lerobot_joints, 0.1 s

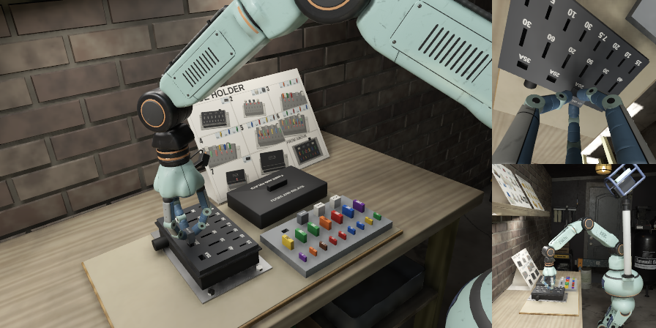R joints -37 47 78 -1 54 -146, 460 363 99, -6 0 -100, -100 -7 6, 10, tips 0 -11 145, 12 7 146, -12 7 146. Torso joints 306. Base. Camera -175 546 555, 80 -41 -44, -48 -87 -6
{"j1.pos": -36.7, "j2.pos": 47.0, "j3.pos": 77.5, "j4.pos": -1.5, "j5.pos": 53.8, "j6.pos": -146.3, "grip.pos": 7, "thumb_x.pos": 0.0, "thumb_y.pos": -10.8, "thumb_z.pos": 144.8, "index_x.pos": 12.2, "index_y.pos": 6.8, "index_z.pos": 146.2, "middle_x.pos": -12.2, "middle_y.pos": 6.9, "middle_z.pos": 146.2, "t1.pos": 305.6, "forward.pos": 0.0, "left.pos": 0.0, "turn_left.pos": 0.0}

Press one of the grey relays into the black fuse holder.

{"j1.pos": -36.7, "j2.pos": 47.5, "j3.pos": 77.7, "j4.pos": -1.5, "j5.pos": 53.2, "j6.pos": -146.3, "grip.pos": 20, "thumb_x.pos": 0.0, "thumb_y.pos": 12.2, "thumb_z.pos": 129.7, "index_x.pos": -24.7, "index_y.pos": -10.4, "index_z.pos": 114.2, "middle_x.pos": 25.6, "middle_y.pos": -10.4, "middle_z.pos": 114.2, "t1.pos": 305.6, "forward.pos": 0.0, "left.pos": -0.1, "turn_left.pos": 0.0}
